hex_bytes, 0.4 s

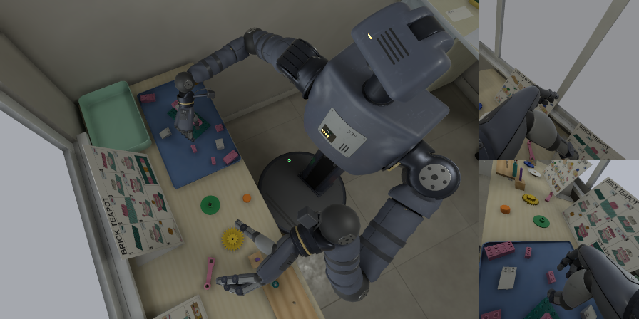R -183 1056 518, 14 99 -4, -25 0 -97, 25, tips 15 19 124, 15 74 125, 6 44 74, -10 40 66, -21 39 60. L -17 618 31, -84 48 27, 29 -4 96, 96, tips 15 12 123, 21 -106 124, 4 -106 125, -13 -107 122, -28 -104 102. Base. Camera 1160, 0 93 36, 100 0 0

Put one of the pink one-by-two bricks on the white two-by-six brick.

A44A2A96F86D7F14C7BD8800800800800800800800800800800800800800800800800800800800800800000800800800800800800800800800800800800800800800800800800
